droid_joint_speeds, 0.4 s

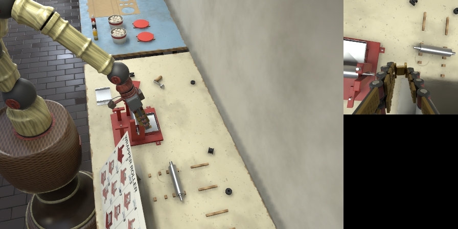R joints 20 -13 39 106 0 29 -30, 512 -173 242, 30 -11 -95, 16 -97 17, 24. Torso joints 221. Base. Camera 383 -959 1176, 20 64 -74, 97 -26 4

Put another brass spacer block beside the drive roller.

[-0.31, -0.04, 0.01, 0.13, 0.09, 0.16, 0.64, 0.88, 0.000, 0.000, 0.000, 0.000]
